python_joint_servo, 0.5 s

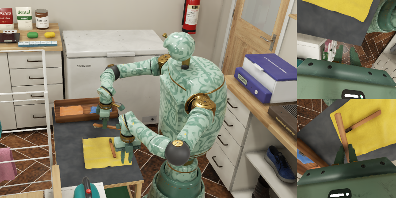R joints 81 24 -78 105 121 -127 -41, 440 -79 105, 0 -5 -100, 27 96 -5, 14. L joints 96 54 -95 125 118 -103 13, 394 216 114, -1 0 -100, -100 0 1, 22. Torso joints 318. Base. Camera 712 1371 1132, -28 -82 -50, -96 28 8
right.servo_j([1.416, 0.418, -1.366, 1.836, 2.106, -2.214, -0.708])
right.gripper.move(0.014)
left.servo_j([1.675, 0.949, -1.660, 2.184, 2.057, -1.793, 0.230])
left.gripper.move(0.022)
torso.move(0.318)
base.move(0.000, 0.000, 0.000)

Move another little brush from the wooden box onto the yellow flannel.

right.servo_j([1.350, 0.298, -1.332, 1.791, 2.077, -2.287, -0.984])
right.gripper.move(0.000)
